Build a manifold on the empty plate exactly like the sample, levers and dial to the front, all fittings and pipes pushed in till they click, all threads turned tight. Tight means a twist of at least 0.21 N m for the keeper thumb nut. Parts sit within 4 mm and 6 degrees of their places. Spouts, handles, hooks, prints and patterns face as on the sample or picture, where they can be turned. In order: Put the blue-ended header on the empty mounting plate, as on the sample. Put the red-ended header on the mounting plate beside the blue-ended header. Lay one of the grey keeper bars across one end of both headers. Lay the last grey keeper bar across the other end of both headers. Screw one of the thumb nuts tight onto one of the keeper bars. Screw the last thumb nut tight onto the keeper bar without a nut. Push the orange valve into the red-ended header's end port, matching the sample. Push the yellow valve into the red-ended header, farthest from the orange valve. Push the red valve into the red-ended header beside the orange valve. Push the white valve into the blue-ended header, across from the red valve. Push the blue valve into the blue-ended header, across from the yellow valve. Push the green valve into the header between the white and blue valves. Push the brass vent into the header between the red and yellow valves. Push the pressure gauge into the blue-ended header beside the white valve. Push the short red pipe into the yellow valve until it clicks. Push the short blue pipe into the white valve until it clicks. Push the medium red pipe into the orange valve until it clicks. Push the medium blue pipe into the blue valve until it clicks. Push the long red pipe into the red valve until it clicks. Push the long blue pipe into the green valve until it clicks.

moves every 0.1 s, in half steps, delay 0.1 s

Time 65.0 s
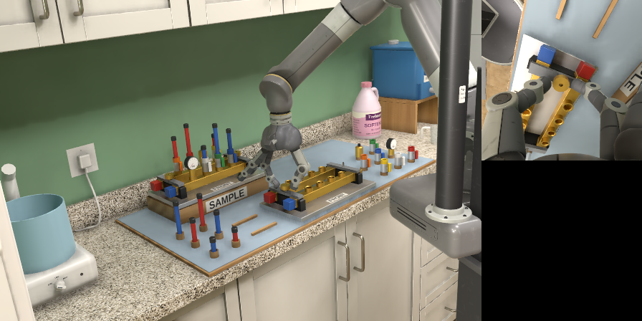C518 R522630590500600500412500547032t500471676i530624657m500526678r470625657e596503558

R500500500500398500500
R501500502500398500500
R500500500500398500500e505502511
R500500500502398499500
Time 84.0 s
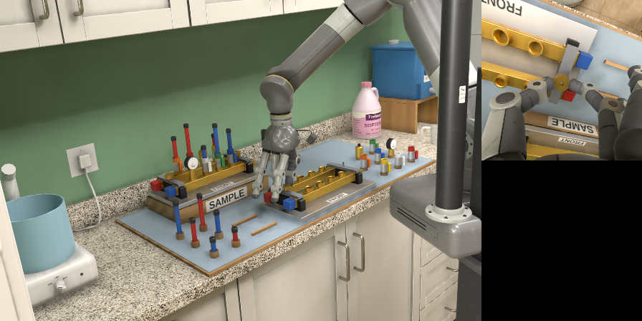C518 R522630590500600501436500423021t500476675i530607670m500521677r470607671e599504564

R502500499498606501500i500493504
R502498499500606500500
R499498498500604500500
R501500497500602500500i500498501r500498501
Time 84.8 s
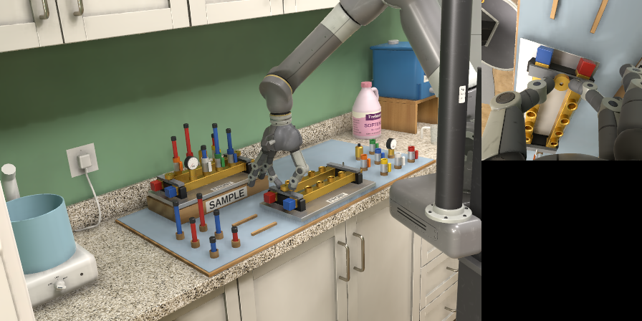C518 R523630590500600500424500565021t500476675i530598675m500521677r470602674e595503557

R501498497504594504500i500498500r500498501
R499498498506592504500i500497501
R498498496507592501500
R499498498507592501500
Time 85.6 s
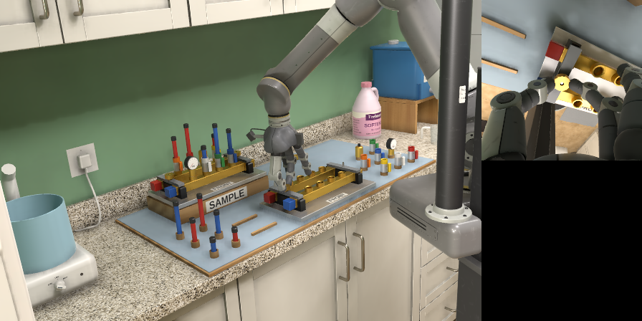C518 R523630590504600506556493582021t500477675i530594676m500522677r470600675e591503549

R498498501500610500500
R501498502499606503500
R501498502499590503500
R500498500499568503500
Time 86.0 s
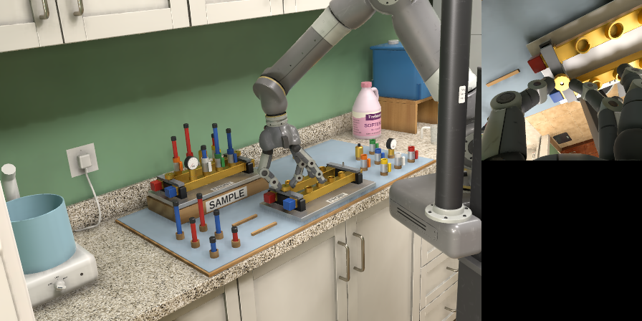C518 R522630590506600501598494516021t500477675i530594676m500522677r470600675e587504547

R500500500501536502500
hold
R500498500500500500500
hold
Rt500507497m500486495r500499500
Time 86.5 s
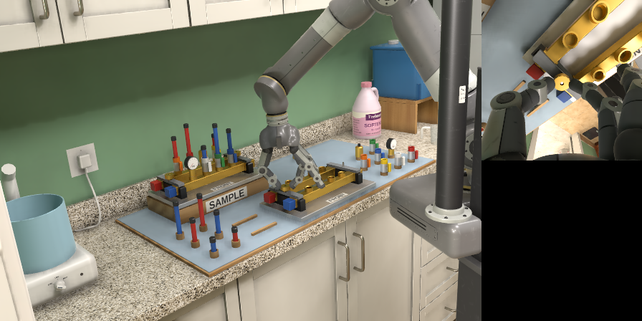C518 R522630590505600500600495493021t500477675i530594676m500522677r470600675e587504546

Rt500502499m500496499
Rt500499500m500501500r500501500
R500498500500498500500t500498500m500502500r500501500
R500500500500492500500t500497500m500503500
R502500499501470497500
R502500499501442497500
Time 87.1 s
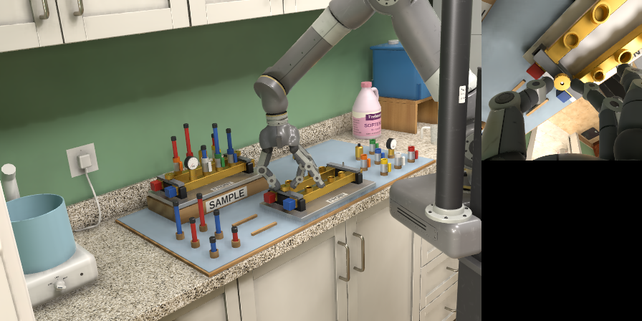C518 R522630590505600500600495496027t500475675i530594676m500525678r470600675e587504546

R499500498501416497500t500498500i500514493r500511493
R502498499501398497500i500517491m500501500r500518488
R502498499501390497500t500498501i500517490r500518487
R502500499500390500500i500516489r500514490
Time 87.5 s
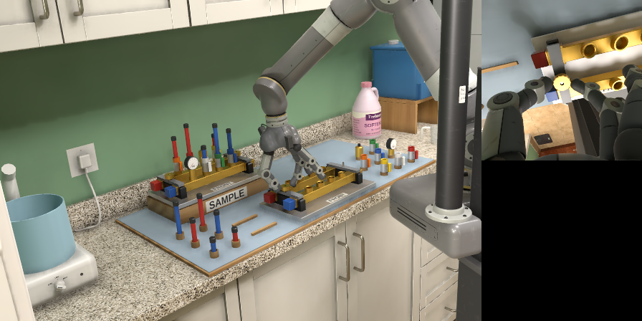C518 R522630590506600504590493543030t500473675i530601673m500526678r470605672e588504547

R502500499498396501500i500514490r500509493
R503500501496402502500i500510492
R503500501494406501500r500502498
R501500502493406499500i500502498r500501499
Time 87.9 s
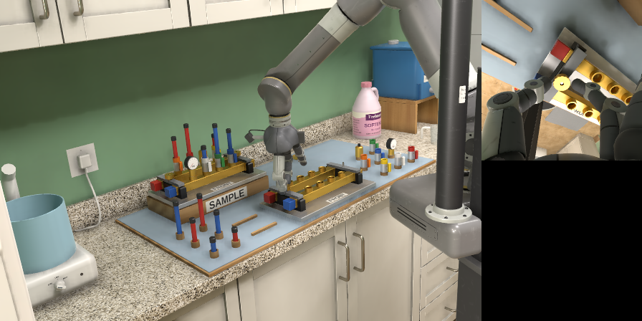C518 R523630590501600506521493598032t500471676i530622659m500527678r470624658e593502550

R499500503495408498500i500504496
R498500501495408498500i500504496r500503497
R500500500495408498500i500504496
R500500500496404497500i500504496
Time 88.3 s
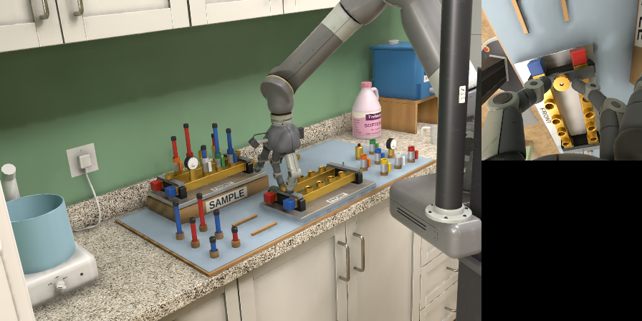C518 R523630590499600503460497592032t500471676i530622660m500527678r470623659e595502554

R500500500499402498500i500503497
R500500500500400500500
R503500501500400500500e505502509
R503500501500398500500
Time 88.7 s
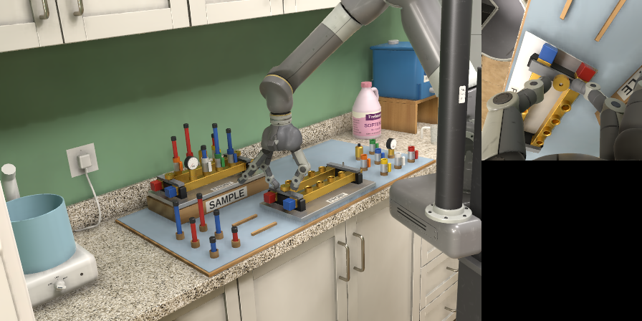C518 R522630590500600500405499531032t500471676i530621660m500527678r470622659e597503559

R500500500500396500500i500503497
R500500500500396500500
R500500500502396499500
R500500500502394499500i500503497
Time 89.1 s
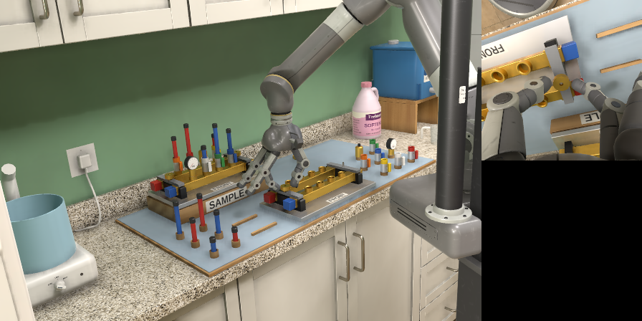C518 R522630590499600500411499455032t500471676i530620661m500527678r470622659e598503561

R500500500500394500500
R501500502500394500500i500503497
R503500501500394500500i500503497
R502500499499400498500i500506495
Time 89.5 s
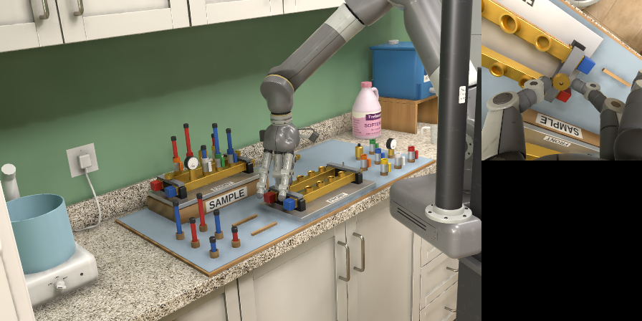C518 R522630590499600500472500404032t500471676i530619662m500527678r470622659e600504566

R500500500500416500500
R498500501500438500500i500507493
R500500500500468500500i500503497
R500500500500490500500i500502498
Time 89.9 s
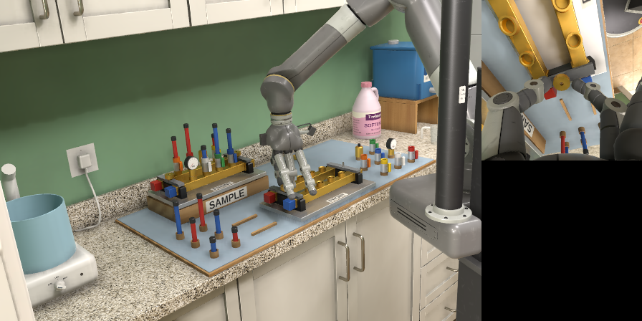C518 R523630590500600500535500406032t500471676i530623658m500527678r470622659e602505570

hold
Ri500505496
Rt500505500i500503497m500495500r500503498
R500500500500502500500
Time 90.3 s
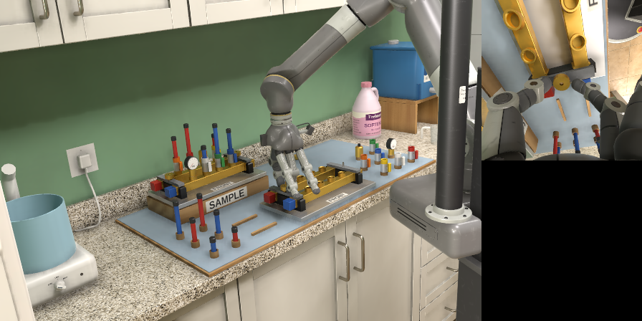C518 R523630590500600500539500408032t500471676i530623659m500527678r470622659e602506570

Rt500505500m500495500
R500500500500502500500t500503499i500499500m500496499r500500499
Rt500507497i500495505m500489496r500495504
R500500500500502500500t500512496i500493506m500481493r500493506
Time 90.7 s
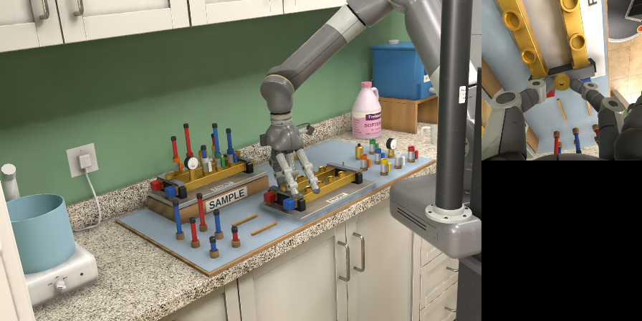C518 R523630590500600500538500408025t500475676i530624657m500523678r470624657e602506570

R500498500500510500500t500513495i500492506m500480492r500492506
R500498500500532500500i500490508m500480492r500492506
R500498500500558500500t500513495i500494504r500492506
R500498500500584500500t500513496i500497502r500492505
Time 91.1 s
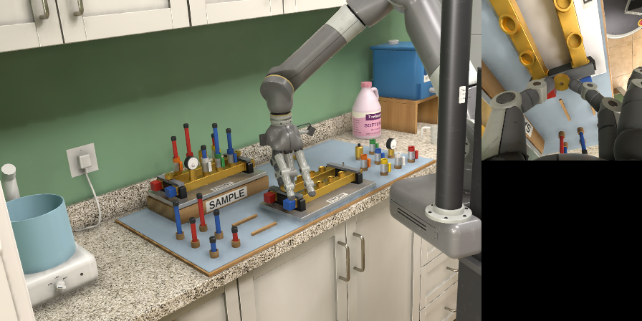C518 R523630590500600500527500404022t500476675i530612667m500521678r470615664e602505569

R502498499500600500500r500492505
R502498499500604500500i500501499r500492505
R500498500500604500500r500492505
R502498499500606500500r500492504
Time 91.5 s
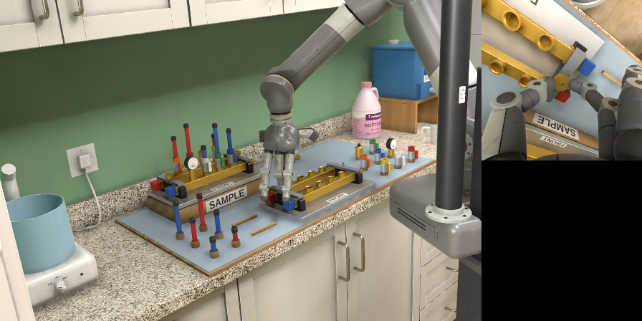C518 R523630590500600500467500406021t500476676i530606672m500521678r470607670e600504565

R502498499500606500500m500481493r500492504
R502498499500606500500
R499498498500606500500
R499498498500604500500
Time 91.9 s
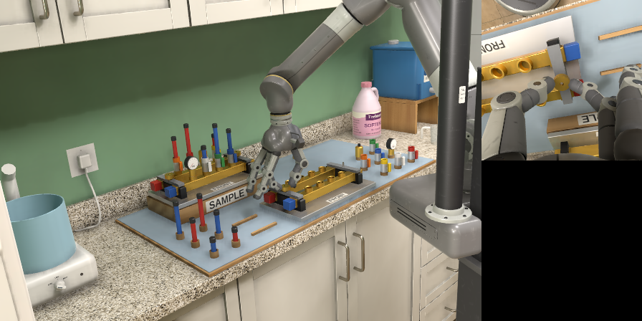C518 R523630590500600500405500468021t500477676i530603674m500521678r470597675e598503561

R499498498500602500500t500511496m500482493r500499501
R499498498500602500500m500483494
R499498498501600502500
R499498498501598502500t500510496r500499500
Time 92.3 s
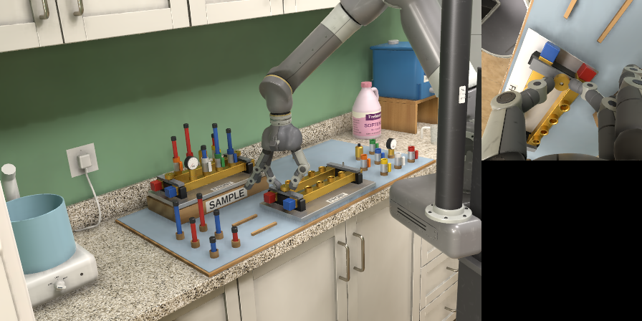C518 R523630590501600500411500545022t500476676i530602674m500521678r470595676e596503558

R501498497502596504500m500484494
R499498498504594504500
R499498498508592503500
R499498498507592501500m500482493
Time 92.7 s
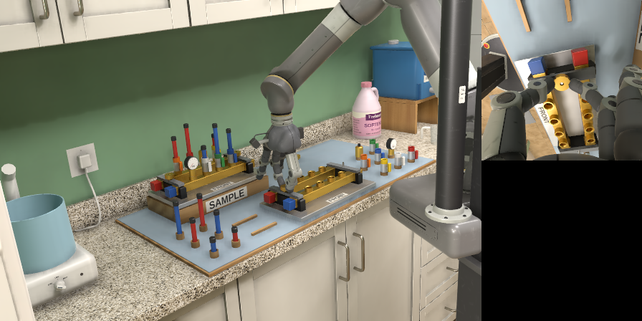C518 R523630590499600501456498590022t500477675i530602674m500522678r470594676e595502553

R499498498505592502500
R497498499504594500500t500511497m500481493
R497498499504598498500
R497498499504604498500
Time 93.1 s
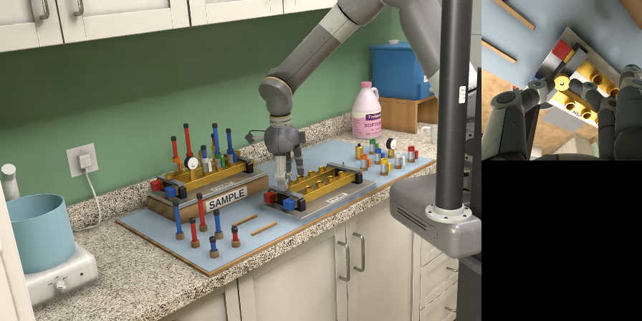C518 R523630590502600506534494594022t500477675i530602674m500522678r470594676e592503549

R498498501502610499500
R499498503501610502500t500509497m500483494
R501498502499604503500t500508497m500485494
R501498502499586503500t500507498m500486495
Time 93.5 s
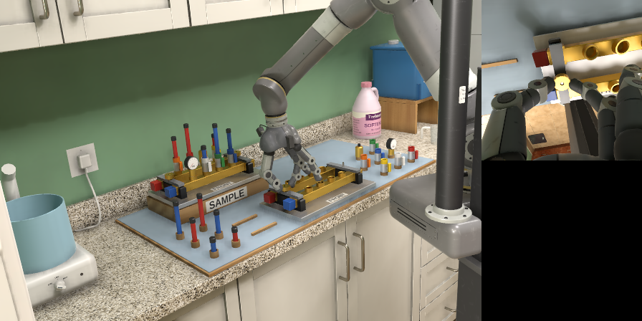C518 R522630590506600504587493549022t500477676i530602674m500522678r470594676e588504547

R501498502499562503500m500487495
R500498500501530502500m500486495
R500498500500508500500m500487495
Rt500507498
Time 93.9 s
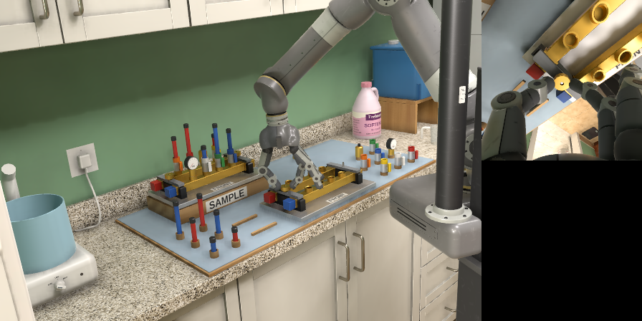C518 R522630590505600500600495493022t500477676i530602674m500522678r470594676e587504546

Rm500488496
Rt500504499i500503498m500492498
Rt500501500i500501500m500499500
R502498499500498500500t500499500m500501500
Rt500497500m500502500
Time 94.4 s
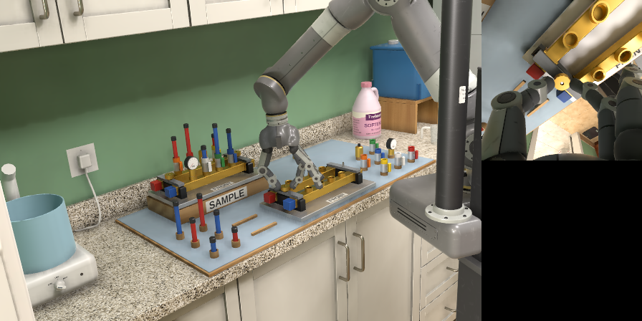C518 R522630590505600500600495493024t500476676i530602674m500523679r470594676e587504546

R500500500500490500500t500496499m500503499
R500500500501466497500t500496499i500498501m500504499
R500500500501438497500t500497500i500509494m500502500r500513494
R501500497501412497500i500514491m500501500r500520489
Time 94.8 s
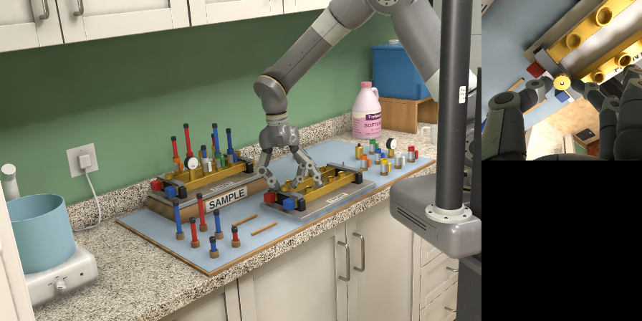C518 R522630590506600501600494505030t500473676i530602674m500526678r470594676e587504546

R502500499501396497500i500513491r500519489
R502498499502392499500i500511491r500514490
R502500499500392500500i500510492r500512491
R502500499498396501500i500508493
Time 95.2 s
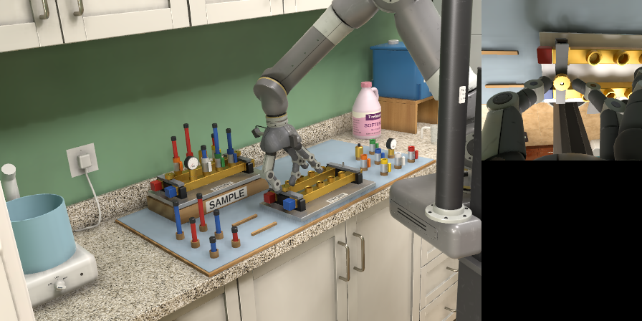C518 R522630590505600506570492571033t500471676i530616664m500527678r470615665e590503548

R501500502496402500500r500506495
R503500501494406501500i500501499
R500500500494408501500i500503497
R501500502495410498500i500503497
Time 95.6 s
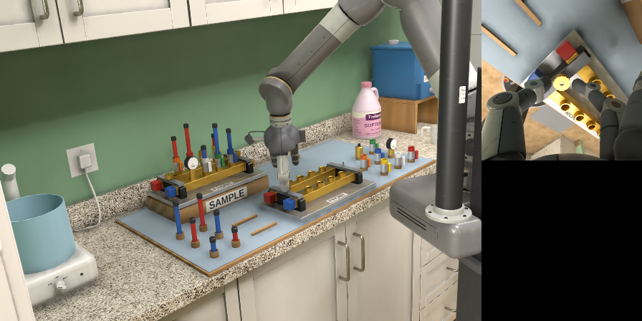C518 R523630590501600506510494599033t500471676i530621660m500527678r470624658e594502551

R501500502494410496500i500505496
R500500500494406496500
R500500500496402497500i500504496
R500500500500398500500i500501499
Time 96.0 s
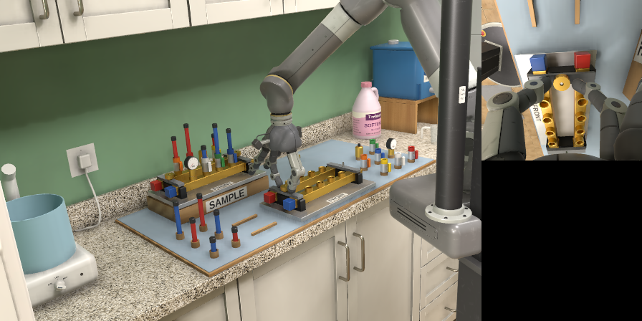C518 R523630590500600501436499577033t500471676i530624658m500527678r470625657e595503556

R500500500500396500500
R501500502500398500500
R501500502500398500500
R502500499500396500500
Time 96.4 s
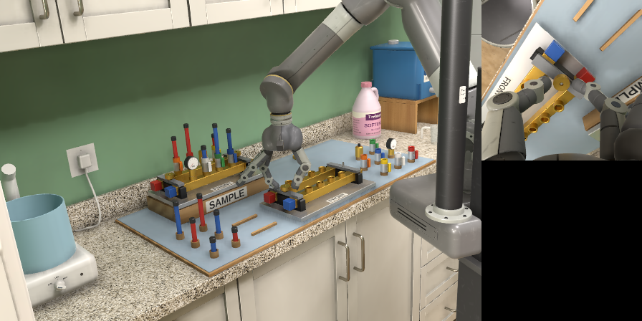C518 R522630590500600500400500509033t500471676i530625657m500527678r470625657e597503559

R502500499500396500500e504502512
R500500500500396500500
R498500501502396499500
R501500502502398499500
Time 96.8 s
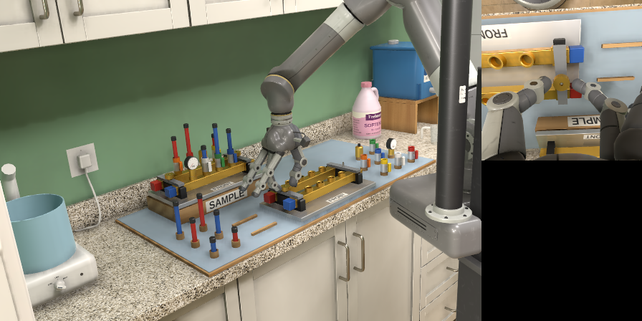C518 R523630590499600500418499443033t500471676i530625657m500527678r470625657e599503563

R500500500499410498500
R500500500499428498500
R500500500500456500500
hold
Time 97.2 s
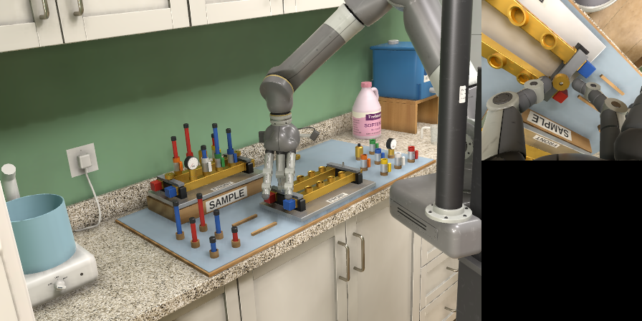C518 R523630590500600500482500402033t500471676i530625657m500527678r470625657e600505567

R500498500500498500500
hold
hold
R502504499t500503500m500497500
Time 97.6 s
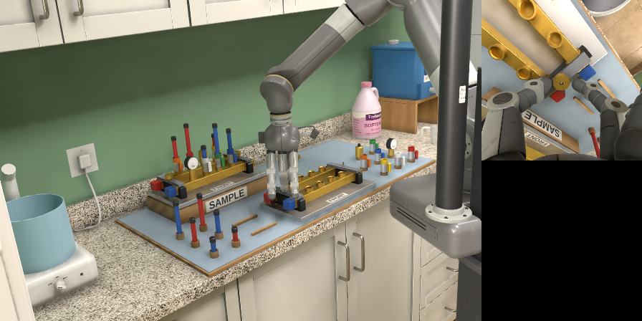C518 R522630590500600500490500401033t500471676i530625657m500527678r470625657e600505567

R500506500500502500500t500505500m500495500
Rt500505500m500495500
R500502500500502500500t500505500m500495500
Rt500501500m500499500
